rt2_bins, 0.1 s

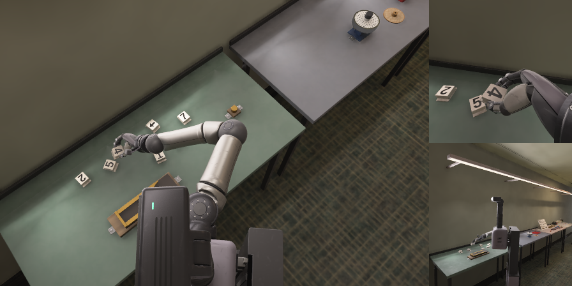R 416 -449 96, 59 36 -72, 52 -86 -1, 33, tips 13 16 104, 20 62 105, 5 62 105, -8 37 46. Base. Camera 9 79 1311, 3 -44 -90, -100 -8 0

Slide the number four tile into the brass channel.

0 121 131 129 128 126 143 198 128 128 128 128 128 128 128 128 128 128 128 128 128 128 128
